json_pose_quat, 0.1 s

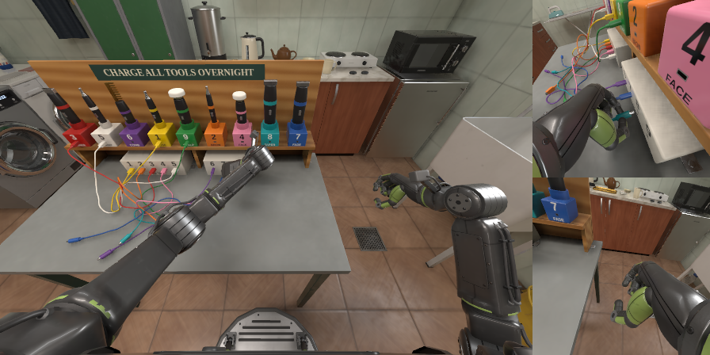R 449 -339 113, 17 43 -89, 96 -28 5, 17, tips 17 25 107, 17 69 107, 6 44 74, -10 40 66, -21 39 60. L 621 131 35, 43 6 -90, 8 -100 -3, 1, tips 18 -34 107, 19 -54 109, 7 -45 62, -10 -44 56, -22 -42 51. Base. Head 0 46. Camera 104 -2 557, 69 0 -72, 0 -100 0
{"right": {"position": [0.449, -0.339, 0.113], "rotation": [0.121, -0.773, -0.589, -0.202], "gripper": 0.017, "thumb": [0.017, 0.025, 0.107], "index": [0.017, 0.069, 0.107], "middle": [0.006, 0.044, 0.074], "ring": [-0.010, 0.040, 0.066], "little": [-0.021, 0.039, 0.060]}, "left": {"position": [0.621, 0.131, 0.035], "rotation": [0.025, -0.974, -0.034, -0.222], "gripper": 0.001, "thumb": [0.018, -0.034, 0.107], "index": [0.019, -0.054, 0.109], "middle": [0.007, -0.045, 0.062], "ring": [-0.010, -0.044, 0.056], "little": [-0.022, -0.042, 0.051]}, "base": [0.000, 0.000, 0.000], "head": [0.000, 0.801]}

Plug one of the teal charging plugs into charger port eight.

{"right": {"position": [0.447, -0.339, 0.114], "little": [-0.022, 0.040, 0.059]}, "left": {"position": [0.614, 0.131, 0.035], "rotation": [0.025, -0.975, -0.035, -0.220], "gripper": 0.000, "thumb": [0.021, -0.049, 0.098], "index": [0.022, -0.038, 0.099], "ring": [-0.010, -0.044, 0.055], "little": [-0.022, -0.042, 0.050]}, "head": [-0.002, 0.800]}
